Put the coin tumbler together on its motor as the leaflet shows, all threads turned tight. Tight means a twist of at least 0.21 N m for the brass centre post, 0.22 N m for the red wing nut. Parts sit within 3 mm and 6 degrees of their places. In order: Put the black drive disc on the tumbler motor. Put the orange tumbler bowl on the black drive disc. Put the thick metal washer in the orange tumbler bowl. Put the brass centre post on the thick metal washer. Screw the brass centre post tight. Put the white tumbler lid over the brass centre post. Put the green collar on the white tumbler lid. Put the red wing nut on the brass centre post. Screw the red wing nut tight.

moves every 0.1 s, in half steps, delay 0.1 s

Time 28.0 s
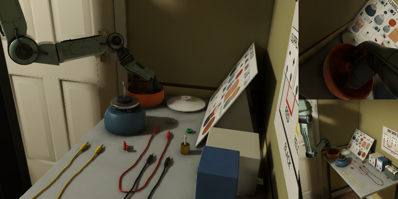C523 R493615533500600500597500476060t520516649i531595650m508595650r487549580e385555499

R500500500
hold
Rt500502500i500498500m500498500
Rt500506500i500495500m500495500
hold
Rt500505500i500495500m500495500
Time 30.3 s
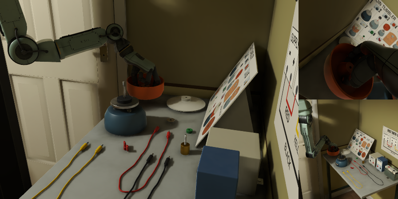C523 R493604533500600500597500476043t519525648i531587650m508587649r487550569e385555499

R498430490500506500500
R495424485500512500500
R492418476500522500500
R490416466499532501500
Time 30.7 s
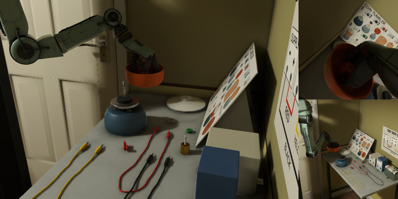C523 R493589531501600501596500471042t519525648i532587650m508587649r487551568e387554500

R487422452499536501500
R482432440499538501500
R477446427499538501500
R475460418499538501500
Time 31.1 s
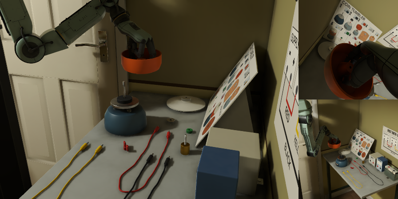C523 R490572521501600500585500448042t519525648i532587650m508587649r487551568e391554502

R472476412499538501500t503525494r500501500
R472486409499536501500
R472494412499530501500
R474498416499524501500
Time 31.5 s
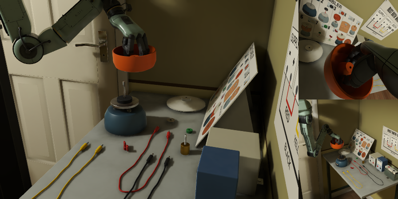C523 R484566502501600501567500426042t519525648i532587650m508587649r487551568e390554499

R475500423
R480500433497504500500
R483502444
R484506455
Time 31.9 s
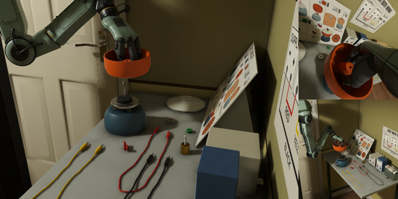C523 R479566486500600501559501419042t519525648i532587650m508587649r487552568e386555496

R489508468
R492512479
R497508489
hold
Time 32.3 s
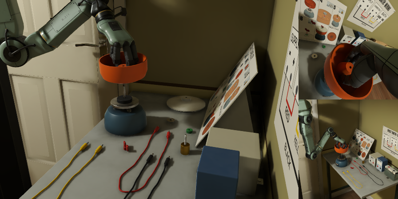C523 R477568478500600500559500419042t519525648i532587650m508587649r487552568e381555494

Rt504524494i498487497
hold
hold
R500502503493500502500
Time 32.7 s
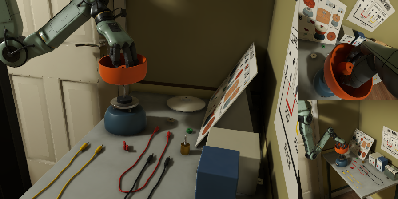C523 R477569477500600500559500419042t521525648i532587650m508587649r487552568e381555494

R500506506486500503500
R502508504
R500508503
R499508501
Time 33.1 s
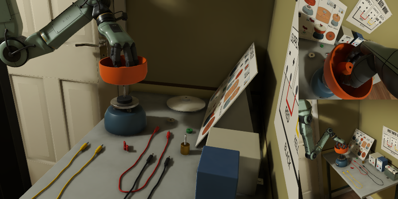C523 R477570478499600493559496419042t521525648i531587650m508587649r487552568e381555495

R500508500500500500500
R499510499
R500508500
R500506500
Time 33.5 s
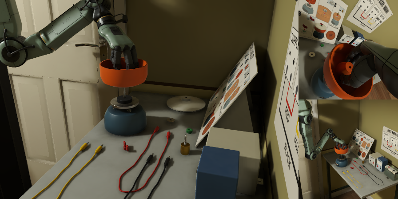C523 R476572478499600493559496419042t521525648i531587650m508587649r487552568e380555495

Rt501525494m500489497
hold
hold
R501514501
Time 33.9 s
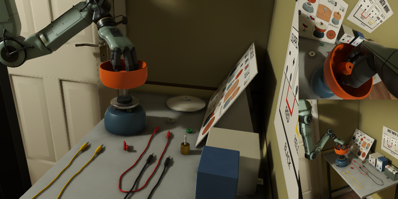C523 R476573478499600494559496419042t521525648i531587650m508587649r487552568e379555495

R501530501
R500538500
R500536500
R500534500
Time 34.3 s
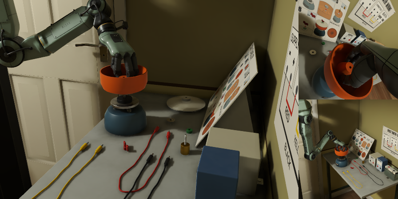C523 R477579478498600494559496419042t520526648i531586650m508587650r487552568e377555494

R500528500
R500520500
R500516500t502518496i498490498m500491497
R500510500t501506499i499497499m500497499
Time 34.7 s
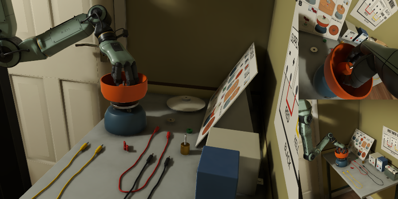C523 R477585478498600494559496419042t520526648i531586650m508587650r487552568e375555494

Rt500499500i500501500m500501500
hold
Ri500501500m500501500
Rt500499500i500501500m500501500
Rt500498500i500503500m500504500
Rt500494500i500506500m500507500r500499503
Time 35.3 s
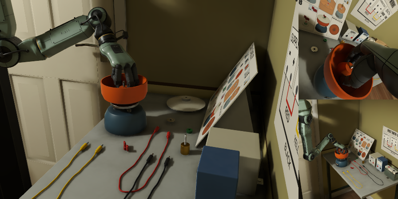C523 R477587478499600493559496419047t519523648i531589650m508588650r487552568e374555494

Ri500505500m500505500r500499506
Rt500497500r500499506
Rr500499507
Ri499500500r500499506
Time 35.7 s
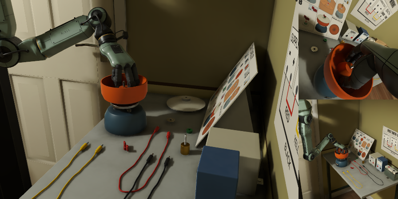C523 R477587478499600494559496419057t519518648i531594650m508594650r487550573e374555494

Rr500498505
hold
hold
R500482500500502500500
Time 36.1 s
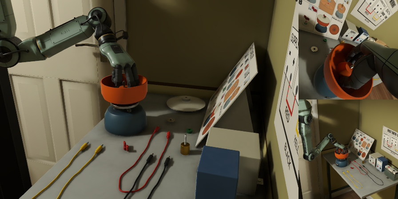C523 R477587478499600494559496419057t519518648i530594650m508594650r487548579e374555494

R500464500500504500500
R500450500504512498500
R500444500507520498500
R501444499508520500500
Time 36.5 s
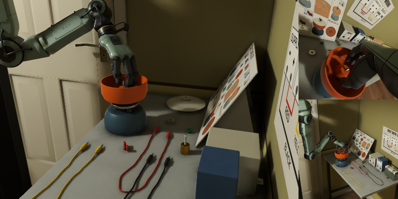C523 R476578478499600496553497415057t519518648i530594650m508594650r487548579e377555494

R501452499507518498500
R500472500504512498500
hold
hold
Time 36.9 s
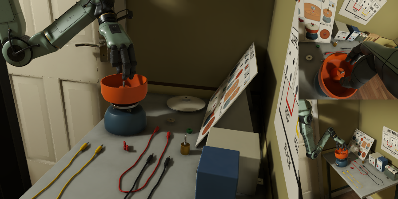C523 R477570478501600500544500410057t519518648i530594650m508594650r487548579e384555495

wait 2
Rt500497501i499505501m500495498
Rt500487502i496514502m499476486
Rt500478501i492524500m499461462
Rt500475499i492522499m500467451
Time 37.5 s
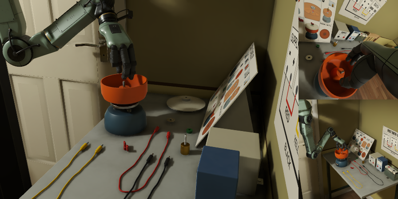C523 R477570478500600500544500410059t519514649i529599651m508586646r487548579e385555495

Rt500481497i493514498m501482460
Ri496508498m501498479
Rm500499490
Rm500500494
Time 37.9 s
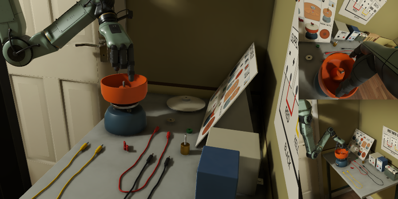C523 R477570478500600500544500410080t519488648i520623649m508553595r487548579e385555495

hold
hold
hold
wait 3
R510492501t500506501i500499500
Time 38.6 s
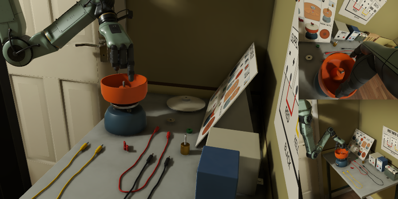C523 R477570478500600500544500410082t519487647i519623649m508553590r487548579e385555495

R523484502t500509501i500495501
R538488505t500512501i500493501
R553498508t500511501i500493500
R566506511497500500500t500511500i500495498
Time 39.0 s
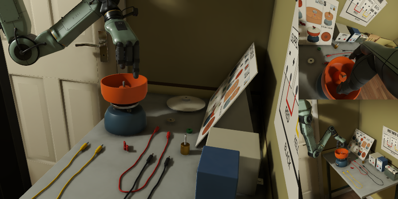C523 R483568479500600500544500410066t519498649i520613652m508553590r487548579e390554496

R573512512t500511500i500497498
R577520514t501510496i500496499
R578528512t501511490i500494500
R573542512498498496500t502511484i500490497
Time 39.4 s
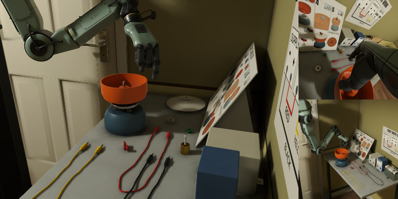C523 R499572482499600499543499410050t520511647i520608650m508553590r487548579e403551498

R564556510t501507487i500489491
R550566508497500497500t501505490i501490486
R540574507t501505494i502491483
R530580506t501505496i501496496
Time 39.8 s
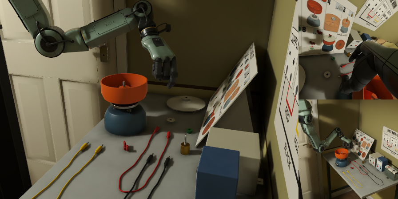C523 R512584484500600497544497410032t522522631i521593639m508553590r487548579e412548499

R521582503498500496500t501509497i500497505m500500498r500500498
R513578501t500501500i501499498m500499500r500500501
R506570503i501498493r500500501
R503560503i501500492m500500501
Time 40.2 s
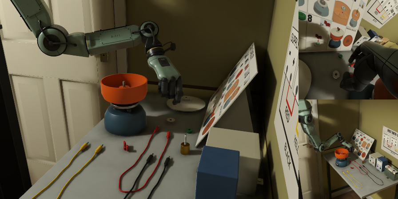C523 R517602485501600496544496410023t522528628i522588635m508552589r487548579e414547500

R501552501t500499500i499502501
R500540500t500499500i500499500
R499528499
R499516499
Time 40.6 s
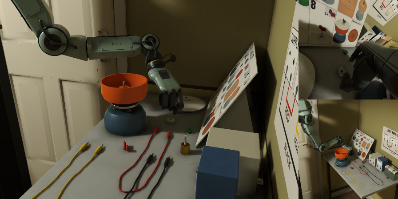C523 R517612485501600496544496410026t522526629i522589632m508553589r487548580e415547500

hold
hold
hold
R500516500
R500532500
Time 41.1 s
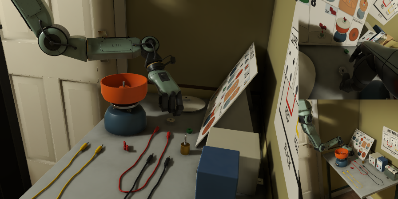C523 R517613485502600496544495410026t522525629i522588631m508553589r487548580e414547500

R500534500
R500530500
R501524501
R500518500
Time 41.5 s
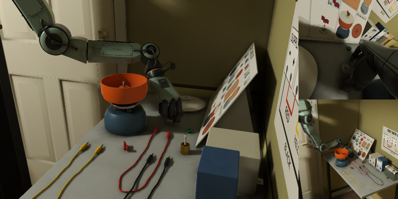C523 R517620485502600496544495410026t522525629i522588631m508553589r487548580e416546500

R500510500
hold
hold
Rt500503500i500496500
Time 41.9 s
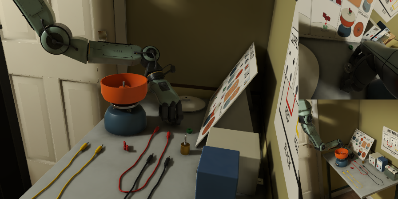C523 R517622485502600496544496410026t522525628i522588631m508553589r487548580e417546500

Rt500505500i500495500
Ri500495500
Ri500495500
Ri500495500
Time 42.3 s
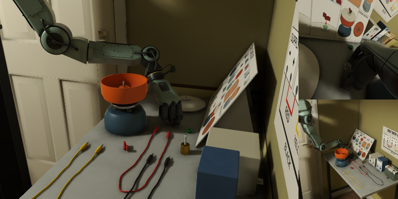C523 R518623485502600496544496410019t522529628i523583631m508553589r487548580e417546500

Rt500502501i500495500
Rt500502501i500495500
Rt500503501i500495500
Rt501500500i500498499
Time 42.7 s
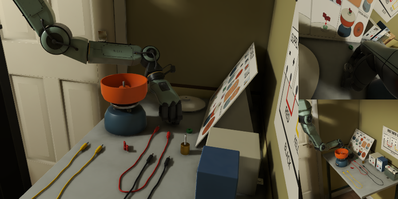C523 R518622485502600496544495410015t522531629i523578631m508553589r487548580e417546500

Rt501503499i501496498m500500497r500500497
Rt501506498i501494497m500500496r500500496
Ri501494497
Rt500507498i501492497m500500496r500500496
Rm500500496
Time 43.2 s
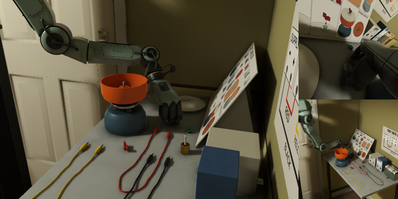C523 R518622485502600496544496410013t523533628i523577630m508553586r487548576e417546500

R499498499r500500497
R499490499m500500496r500501497
R500480500
R500470500m500500496r500501497
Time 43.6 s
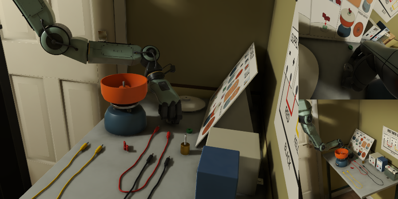C523 R517622485502600496544496410013t522533629i523578631m508553582r487549573e416546500

R500464500
R500458500m500501497r500501497
R499450499
R499444499
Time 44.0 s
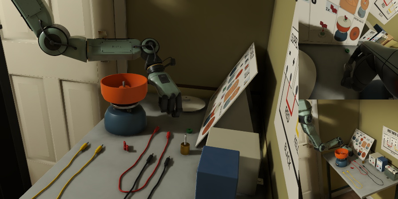C523 R517614485502600496544495410013t522533629i523578631m508553578r487550569e415547500

R497436500m500501499r500502499
R494430500
R489424498
R483418498499500501500
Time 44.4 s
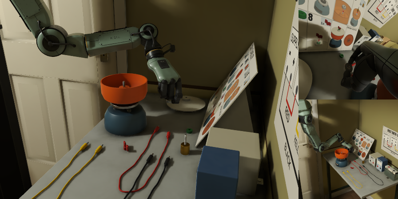C523 R517600485502600496544495410014t522533629i523578631m508554576r487552568e413548500

R473416494
R460416493
R442428490
R424446488
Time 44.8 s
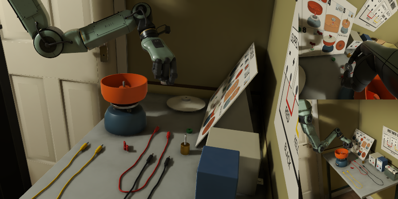C523 R510581484502600495544495410014t522533629i523578631m508555576r487552567e410549499

R414468484
R414488484
R421502485
R431508486
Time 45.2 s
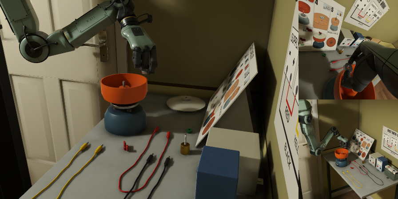C523 R493573480503600496544495410014t522533629i523578631m508555576r487552567e397553497

R442510490
R451510491
R463512493
R476514497
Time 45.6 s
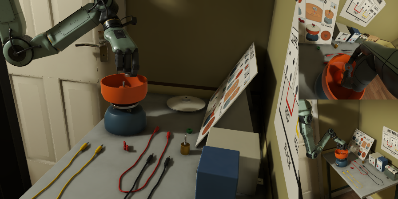C523 R480575478502600495544495410014t522533629i523578631m508555576r487552567e384555495

R486514498
hold
hold
hold
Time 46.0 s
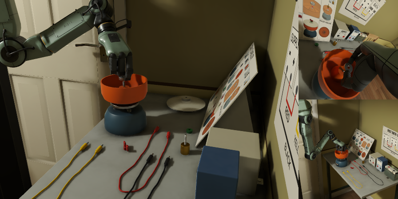C523 R476577477502600495544495410014t522533629i523578631m508555576r487552567e379555495

R501502501
R503506500
R503510500
R500510500
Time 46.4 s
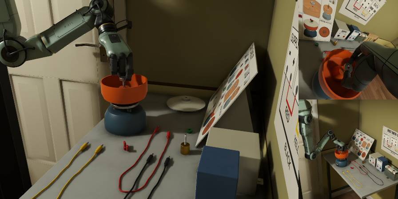C523 R476578477502600495544495410014t522533629i523578631m508555576r487552567e379555495

R500510500
R500510500
R500510500
R500510500
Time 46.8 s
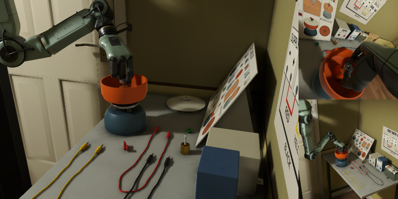C523 R476580477502600495544495410014t522533629i523578631m508555576r487552567e379555495

R500512500
R500512500
R500510500
R501510501
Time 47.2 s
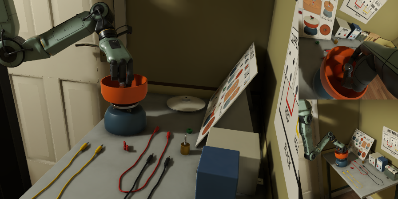C523 R476583477502600495544495410014t522533629i523578631m508555576r487552567e378555494

R501508501
R500504500
hold
hold
